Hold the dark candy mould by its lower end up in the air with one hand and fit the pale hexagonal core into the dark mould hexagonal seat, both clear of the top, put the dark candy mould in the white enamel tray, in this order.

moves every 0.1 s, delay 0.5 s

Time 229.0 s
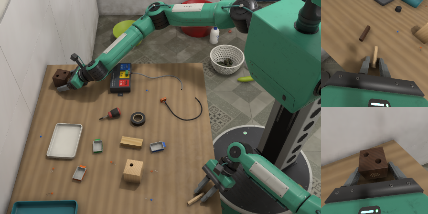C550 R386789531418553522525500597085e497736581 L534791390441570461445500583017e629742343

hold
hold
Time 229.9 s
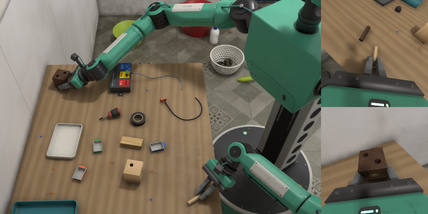C550 R387788531418553521524500597060e497736581 L534790390441571461445500583012e629742343

R526483465499484501500 L484474508513491496500e476490504
R529489461499483500500 L481475509514490496500e475493506
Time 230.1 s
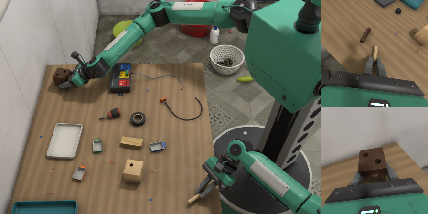C550 R388783529417553517520500598060e498734584 L533786390443573462443498582012e628741343

R532493458500482500500 L480476509514490496500e475494507
R534495456500482500500 L480476509514490497500
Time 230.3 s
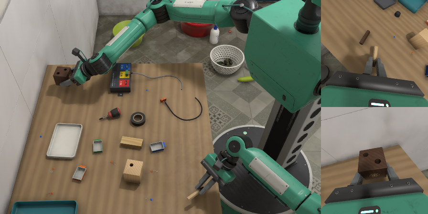C550 R390779525416553512514500599060e499732586 L533782390444575464441495581012e627739342

R535495456500482500500e498498498 L480476510515490497500
R535495457500481500500e497496497 L480475510515490496500
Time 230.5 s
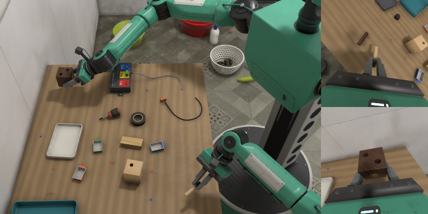C550 R396773517415553500500500600060e500729589 L529775392449580468435488575012e623737343

R534495457499481500500e497499495 L480475510514491496500
R535495457499482500500e496502493 L480476510514491497500
